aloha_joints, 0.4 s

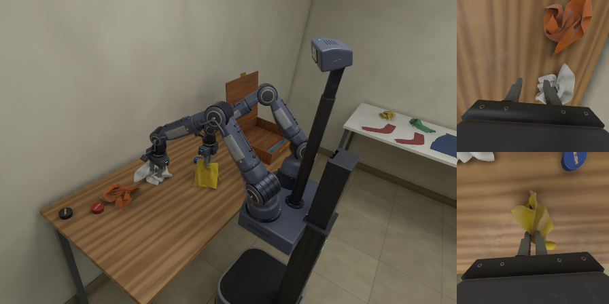R joints -38 53 -7 85 -13 54 41, 462 57 132, -1 1 -100, 1 -100 -1, 9. L joints -14 44 -37 80 10 48 -109, 580 310 152, 17 0 -98, 98 1 17, 44. Torso joints 593. Base. Camera -261 1013 1006, 44 -71 -55, -80 -59 11
[-0.242, 0.765, -0.650, 1.404, 0.181, 0.830, -1.904, 0.40, -0.661, 0.930, -0.127, 1.483, -0.225, 0.941, 0.716, 0.08, 0.593, 0.000, 0.000, 0.000]

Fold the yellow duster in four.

[-0.242, 0.766, -0.649, 1.404, 0.182, 0.830, -1.904, 0.40, -0.669, 0.883, -0.125, 1.469, -0.220, 1.004, 0.708, 0.04, 0.593, 0.000, 0.000, 0.000]
